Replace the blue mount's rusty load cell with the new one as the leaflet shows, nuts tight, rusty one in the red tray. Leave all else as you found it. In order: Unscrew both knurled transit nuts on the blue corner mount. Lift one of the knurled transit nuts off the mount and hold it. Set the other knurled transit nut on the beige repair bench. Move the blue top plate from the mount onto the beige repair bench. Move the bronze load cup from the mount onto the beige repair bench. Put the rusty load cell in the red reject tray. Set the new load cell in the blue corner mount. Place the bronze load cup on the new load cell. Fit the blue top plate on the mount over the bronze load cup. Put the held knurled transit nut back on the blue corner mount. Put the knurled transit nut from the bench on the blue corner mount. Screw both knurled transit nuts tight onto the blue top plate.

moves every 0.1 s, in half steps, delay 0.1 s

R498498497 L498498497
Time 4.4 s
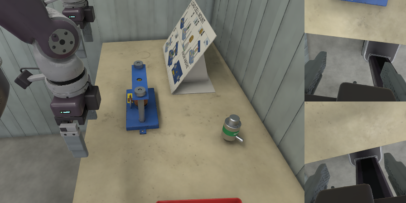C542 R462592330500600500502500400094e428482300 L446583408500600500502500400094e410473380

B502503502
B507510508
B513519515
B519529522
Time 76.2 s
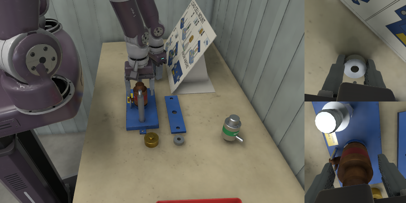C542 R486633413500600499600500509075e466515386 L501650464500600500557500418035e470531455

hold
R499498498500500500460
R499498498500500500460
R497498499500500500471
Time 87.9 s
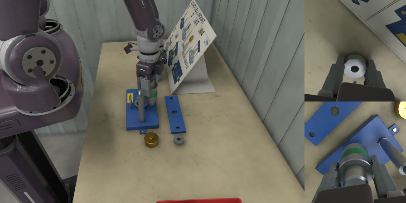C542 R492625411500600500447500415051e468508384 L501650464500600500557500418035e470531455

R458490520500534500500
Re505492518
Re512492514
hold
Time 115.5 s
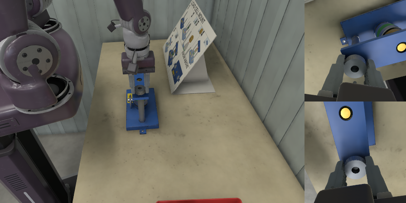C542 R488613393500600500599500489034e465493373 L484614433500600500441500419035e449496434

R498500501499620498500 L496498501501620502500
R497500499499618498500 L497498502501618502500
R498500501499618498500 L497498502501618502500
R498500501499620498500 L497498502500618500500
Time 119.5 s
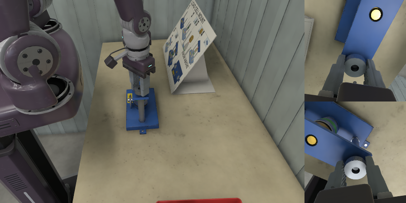C542 R488613393500600501555500416035e466493373 L484614433500600500400500494034e450495434

R496498501500618500500 L497498499501616502500
R496498501500618500500 L497498499501616502500
R496498501498616501500 L497498499500618500500
R496498501498608501500 L497498499500610500500
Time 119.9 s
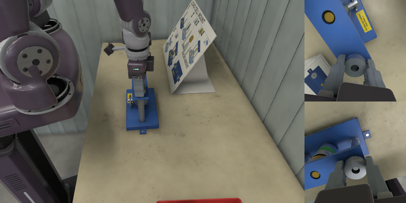C542 R488613393500600501482501402035e466493373 L484614433500600500423500564034e450495434

R496498501500570500500 L497498499500570500500
R497498502500518500510 L497498499500518500510
R497498502500456500509 L497498499500456500500
R496498501500408500500 L497498499500408500500
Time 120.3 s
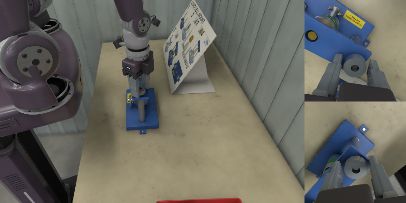C542 R488613393500600501456501410044e466493373 L484614433500600500444500583044e450495434

R497498499500386500500 L500498500500386500500
R497500499500382500500 L500498500500382500500
R497500499500382500500 L497500499500382500500
R497498499500382500500 L497500499500382500500
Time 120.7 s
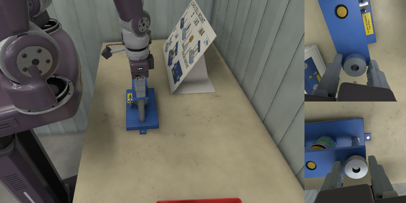C542 R488613393500600501539500408044e466493373 L484614433500600500401500512044e450495434

R499498498500382500500 L497498499500384500500
R499498498500384500500 L497498499500384500500
R497498499500384500500 L497498499500382500500
R497498499500382500500 L499498498500382500500
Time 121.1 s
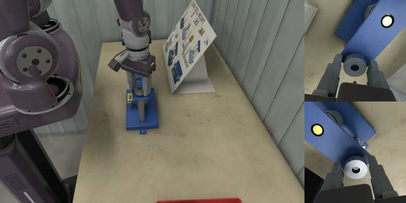C542 R488613393500600501591500459044e466493373 L484614433500600500419500441044e450495434

R497500499500382500500 L499498498500384500500
R499500498500382500500 L497498499500382500500
R499498498500382500500 L497498499500382500500
R497498499500382500500 L497498499500382500500
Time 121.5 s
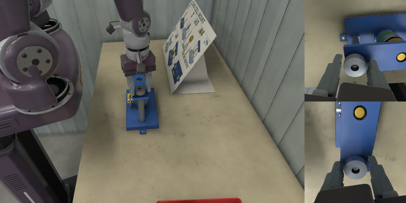C542 R488613393500600500584500554044e466493374 L484614433500600500504500400044e450495434

R497498499500384500500 L497500499500382500500
R497498499500392500500 L497498499500392500500
R497498499502432499500 L500498500500432500500
R497498499502474499500 L500498500500474500500
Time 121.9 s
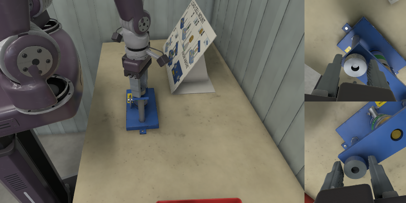C542 R488613393500600500528500596044e466493374 L484614433500600500569500428044e450496434

hold
hold
R500500500500548500460 L497498499499550498460
R500500500500596500460 L497498499499596498460
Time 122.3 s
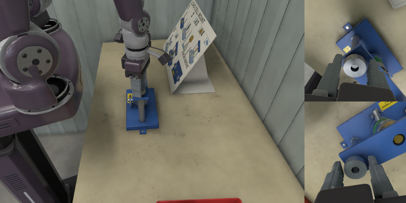C542 R488613393500600500538500592042e466493374 L484614433500600500561500421036e450496434

R497498499500618500460 L497498499500616500490
R498498501499618498490 L497498499500618500490
R498498501499618498490 L497498499500618500490
R498498501500618500490 L497498499500618500500
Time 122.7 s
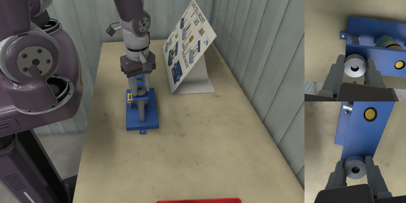C542 R488613393500600500595500531034e467493374 L484614433500600500479500402035e450496434

R497498499500618500500 L497500499500618500500
R497498499500618500500 L497500499500618500500
R497498499500618500500 L497500499500616500500
R497498499499618498500 L497500499500618500500
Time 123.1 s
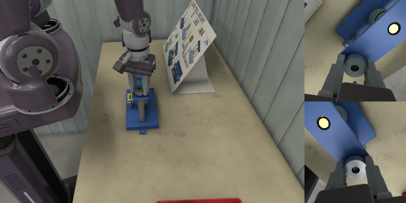C542 R488613393500600501585500447034e467493374 L484614433500600500412500452035e450495434

R497498499499618498500 L497500499500618500500
R497498499500616500500 L498498501500618500500
R497498499500616500500 L498498501500618500500
R496498501498618501500 L498498501500618500500
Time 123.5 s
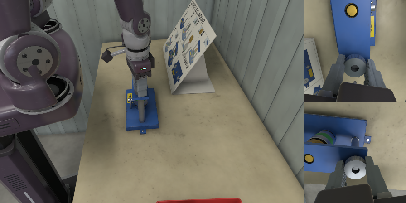C542 R488613393500600501526501403034e467493374 L484614433500600500404500527035e450495434

R496498501498618501500 L498498501500616500500
R497498502498610501500 L498498501500608500500
R497498502498570501500 L498498501500570500500
R497498502498518501510 L498498501500518500510
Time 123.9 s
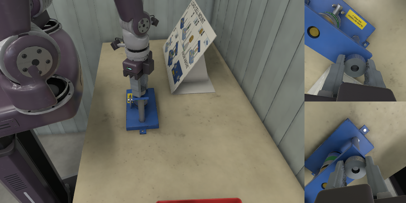C542 R488613393500600501445501416034e467493374 L484614433500600500455500589035e450495434

R497498502498456501500 L498498501500456500509
R496498501500408500500 L497498499500408500500
R497498499500386500500 L497500499500386500500
R498498497500384500500 L499500498500382500500
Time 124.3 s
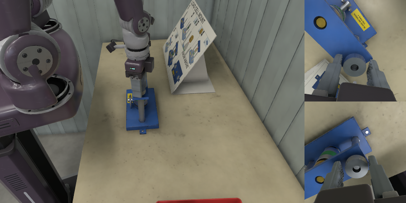C542 R488613393500600500496500400044e467492374 L484614433500600500415500553044e450495434

R498500497500384500500 L499498498500382500500
R497500499500382500500 L497498499500384500500
R497498499500382500500 L497498499500384500500
R497498499500382500500 L497498499500382500500
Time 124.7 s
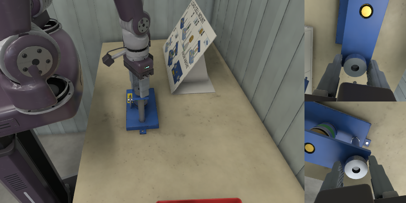C542 R488613393500600501574500433044e467492374 L484614433500600500405500470044e450495434

R499498498500382500500 L497498499500382500500
R499498498500382500500 L497498499500382500500
R497498499500384500500 L497498499500384500500
R497500499500384500500 L497498499500384500500
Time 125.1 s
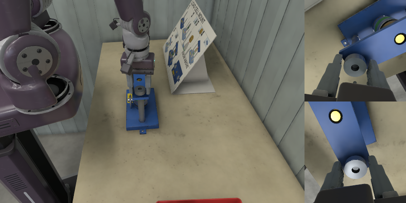C542 R488613393500600501599500513044e467492374 L484614433500600500462500408044e450495434

R498498501500382500500 L497500499500382500500
R500498500500382500500 L499500498500382500500
R499498498500382500500e495500496 L499498498500382500500
R497498499502392499500 L497498499500390500500
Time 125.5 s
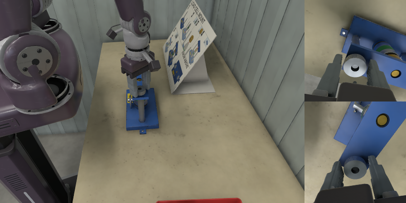C542 R488613393500600500554500584044e467493374 L484614433500600500546500411044e450496434

R497498499502432499500 L497498499499430498500
R497498499500482500460 L497498499499482498460
R500500500500544500460 L497498499500546500460
R500500500500592500460 L500498500500594500460
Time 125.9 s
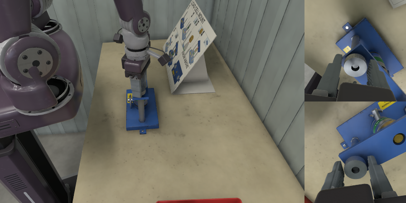C542 R488613393500600500539500592035e467493374 L484614433500600500560500420035e450496434

R500500500499614498490 L497498499500614500490
R500500500499620498490 L497498499501618502490
R500500500500620500490 L497498499501618502490
R499500498500618500500 L497498499500618500500
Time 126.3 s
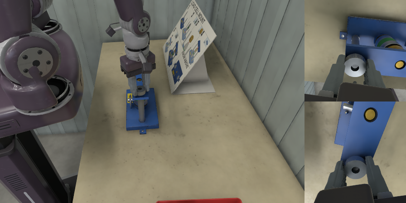C542 R488613393500600500595500531035e467493374 L484614433500600500479500402034e450496434

R497500499500618500500 L497498499500618500500
R497500499500618500500 L497498499502618499500
R497500499499618498500 L497498499500618500500
R497500499499618498500 L497498499500616500500
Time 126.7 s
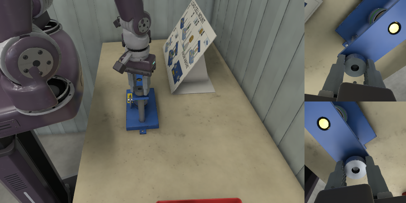C542 R488613393500600500585500447035e467493374 L484614433500600500412500453034e450496434

R497500499500618500500 L497498499500616500500
R497500499500616500500 L497498499500618500500
R496500501500616500500 L497498499500618500500
R496500501500618500500 L497498499500618500500
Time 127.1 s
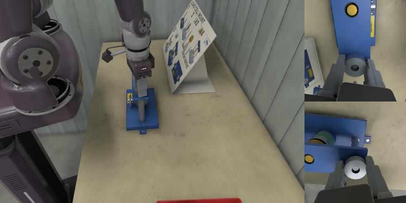C542 R488613393500600501515501401035e467493374 L484614433500600500407500537034e450496434

R496500501500618500500 L497498499500618500500
R496500501498610501500 L497498499500610500500
R496500501498570501500 L497498499500568500500
R497500502500518500510 L497498499500518500510
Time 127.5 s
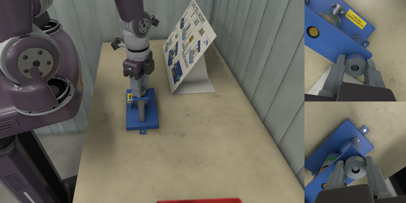C542 R488613393500600501448501415035e467492374 L484614433500600500452500588034e450496434

R497500502500456500509 L497498499500456500500
R497500502500408500500 L497498499500408500500
R497498499500386500500 L498498501500386500500
R497498499500382500500 L500500500500382500500
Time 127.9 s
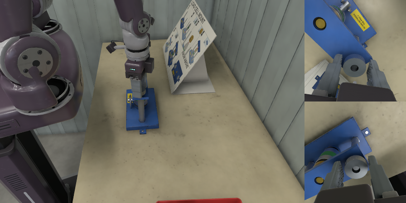C542 R488614393500600501496501400044e467493374 L484614433500600500415500553044e450496434

R497498499500382500500 L499500498500382500500
R497498499500382500500 L497498499500382500500
R499498498500384500500 L497498499500382500500
R499498498500384500500 L497498499502382499500
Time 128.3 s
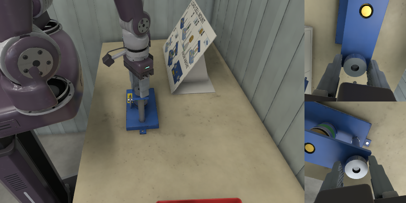C542 R488614393500600501566500425044e467493374 L484614433500600500402500480044e450496434

R497498499500382500500 L497498499500382500500
R497498499500382500500 L499498498500384500500
R497500499500382500500 L499498498500384500500
R499500498500382500500 L497500499500382500500
